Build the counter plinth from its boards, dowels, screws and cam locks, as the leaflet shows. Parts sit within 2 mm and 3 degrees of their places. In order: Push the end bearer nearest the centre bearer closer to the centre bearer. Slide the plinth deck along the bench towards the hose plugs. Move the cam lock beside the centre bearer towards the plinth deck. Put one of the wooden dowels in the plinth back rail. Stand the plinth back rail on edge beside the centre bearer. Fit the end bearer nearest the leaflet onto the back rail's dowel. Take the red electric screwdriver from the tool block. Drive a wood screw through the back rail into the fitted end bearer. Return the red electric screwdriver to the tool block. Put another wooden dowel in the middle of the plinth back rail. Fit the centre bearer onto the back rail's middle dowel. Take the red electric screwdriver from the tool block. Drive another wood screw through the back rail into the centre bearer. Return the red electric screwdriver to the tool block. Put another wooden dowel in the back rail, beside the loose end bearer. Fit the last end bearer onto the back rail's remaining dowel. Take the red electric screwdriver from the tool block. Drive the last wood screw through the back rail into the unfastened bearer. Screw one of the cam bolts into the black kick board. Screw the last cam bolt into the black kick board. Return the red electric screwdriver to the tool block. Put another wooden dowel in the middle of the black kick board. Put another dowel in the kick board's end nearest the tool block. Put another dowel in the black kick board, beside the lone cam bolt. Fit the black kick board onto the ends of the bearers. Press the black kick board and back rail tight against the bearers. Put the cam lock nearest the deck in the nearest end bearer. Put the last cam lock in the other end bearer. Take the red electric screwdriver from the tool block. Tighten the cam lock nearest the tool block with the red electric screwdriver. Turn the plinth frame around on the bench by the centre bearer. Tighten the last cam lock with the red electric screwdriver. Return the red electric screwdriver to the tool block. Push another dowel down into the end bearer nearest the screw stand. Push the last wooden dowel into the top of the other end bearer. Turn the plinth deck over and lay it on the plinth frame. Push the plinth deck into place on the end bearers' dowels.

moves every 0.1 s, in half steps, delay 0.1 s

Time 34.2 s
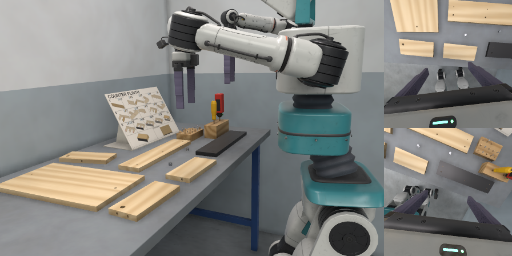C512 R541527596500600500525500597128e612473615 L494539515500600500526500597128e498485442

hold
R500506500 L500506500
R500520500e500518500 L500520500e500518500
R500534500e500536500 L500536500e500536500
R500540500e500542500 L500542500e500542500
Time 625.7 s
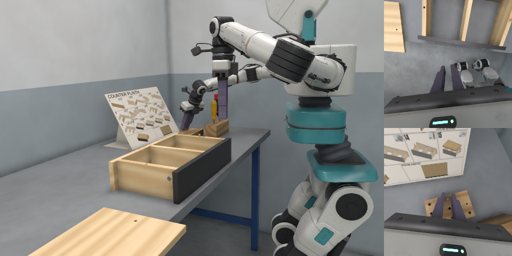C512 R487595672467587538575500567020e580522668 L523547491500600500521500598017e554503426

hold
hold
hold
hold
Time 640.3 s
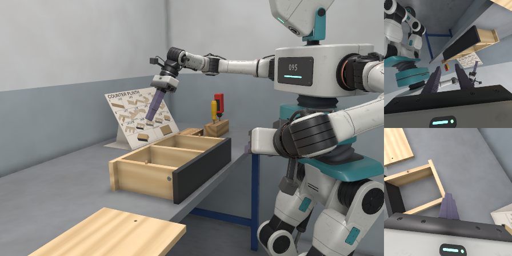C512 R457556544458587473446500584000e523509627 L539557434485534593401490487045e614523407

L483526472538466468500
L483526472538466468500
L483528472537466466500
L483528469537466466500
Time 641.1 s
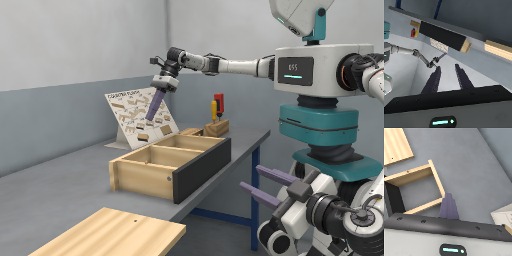C512 R457556544458587473446500584000e523509627 L532569421444496583430556455045e618537409

L485530465538466468500
L485532465538466468500e534496494
L486532463540466469500
L486534463541464470500
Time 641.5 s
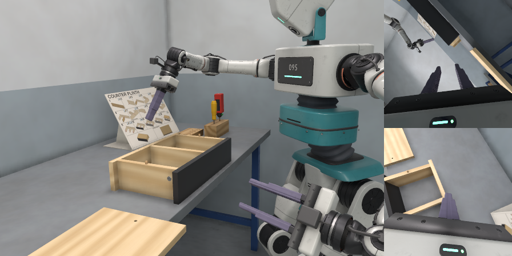C512 R457556544458587473446500584000e523509627 L528577412421490561462585464045e628538409

L485534462540464472500
L487536462540464472500
L487536462540462472500
L489534466535466473500
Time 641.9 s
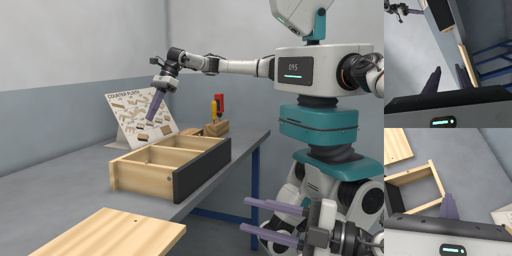C512 R457556544458587473446500584000e523509627 L525584405408493538486598483045e633537408

L494522480523480483500
L499508493
hold
hold
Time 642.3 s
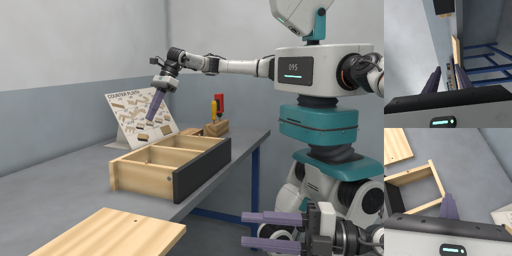C512 R457556544458587473446500584000e523509627 L524589400402500521500600500045e637535408

hold
L500500500
B504500500
B514500500
B528500500
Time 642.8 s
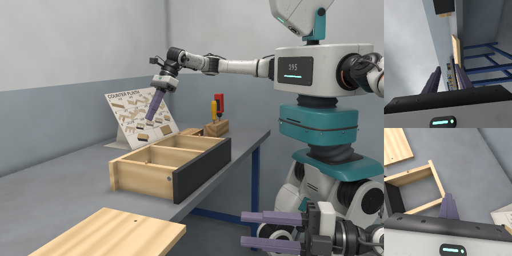C512 R456556544458587473446500584000e522509627 L523588399402500521499600500045e636535408

B542500500
B552500500
B557500500
B558500500
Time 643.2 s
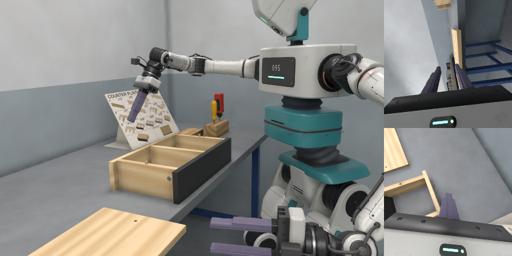C512 R435556537458587473446500584000e500509620 L501589392402500521500600500045e614535401

B554500500
B546500500
B535500500
B521500500
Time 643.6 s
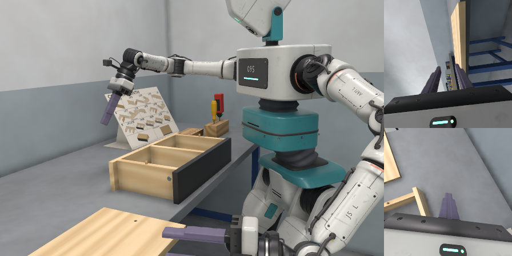C512 R416557531458587473446500584000e484509614 L482589387402500521500600500045e598535395

hold
hold
B496500500
B492500500
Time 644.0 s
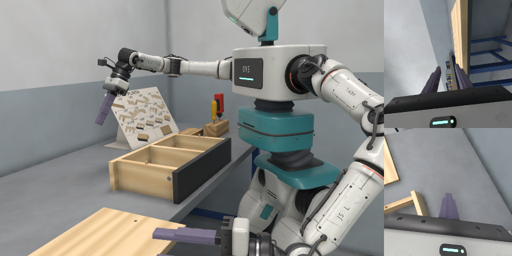C512 R414556530458587473446500584000e479509613 L480588386402500521500600500045e593535394

B493500500
hold
hold
hold
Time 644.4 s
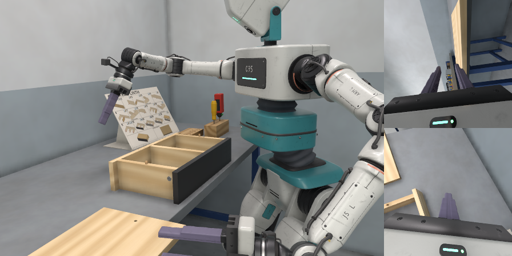C512 R416556531458587473446500584000e481509614 L482588386402500521500600500045e595535395

hold
hold
hold
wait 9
B498500500
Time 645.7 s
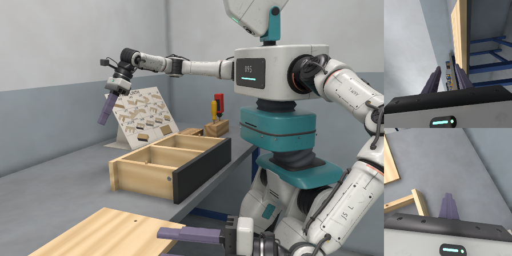C512 R415556531458587473446500584000e481509613 L482589386402500521500600500045e595535395

B495500500
B494500500
hold
hold
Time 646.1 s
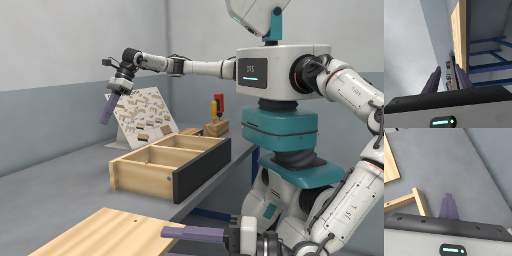C512 R417556532458587473446500584000e483509614 L484588387402500521500600500045e597535395

B493500500
B483500500
B482500500
hold
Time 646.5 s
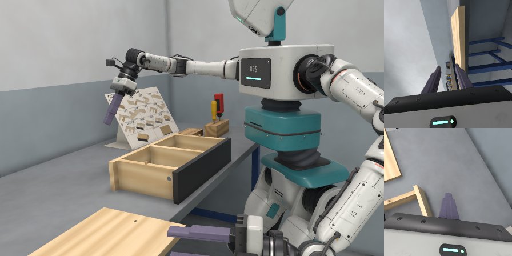C512 R422556533458587473446500584000e486509615 L488588388402500522500600500045e600535396

hold
hold
hold
hold
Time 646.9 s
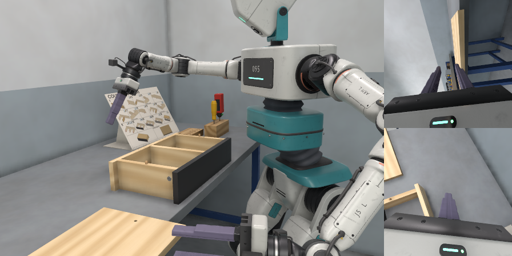C512 R422557533458587473446500584000e488509616 L489589389402500521500600500045e602535397

hold
L486530489
L475558477500498500500
L470570476
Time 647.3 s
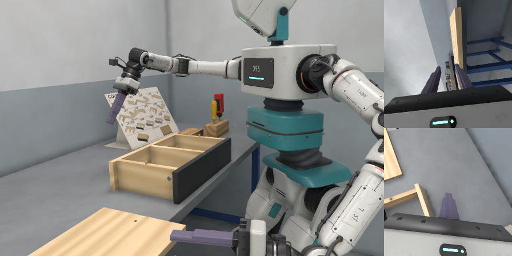C512 R423556533458587473446500584000e488509616 L487593387402500521500600500045e600537397

L473564476
L483538486
L494512494
L500500497499496499500
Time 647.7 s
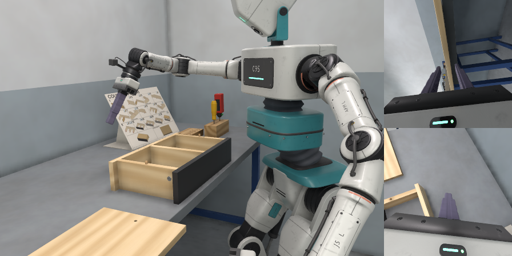C512 R422556533458587473446500584000e488509616 L482603383402499521499600500045e588550403

hold
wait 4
L501500499
hold
hold
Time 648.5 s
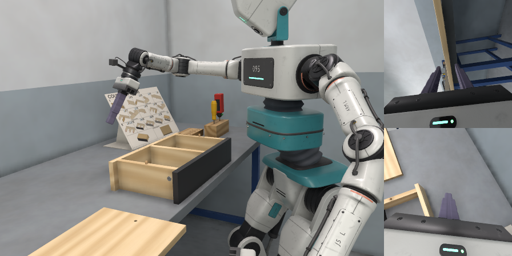C512 R422556533458587473446500584000e488509616 L483603383402500520500600500045e589549402

hold
L477500506
L455500511
L446500514503502500500
L450500510
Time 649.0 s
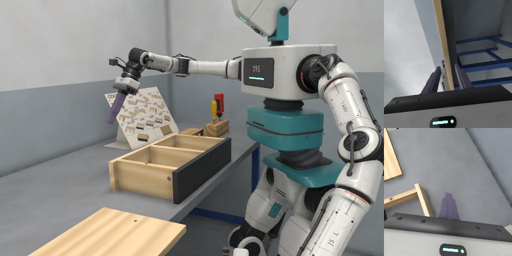C512 R422556533458587473446500584000e488509616 L478603384402500520500600500045e586551404

L453500510
L456500510
L456500510
L459500507
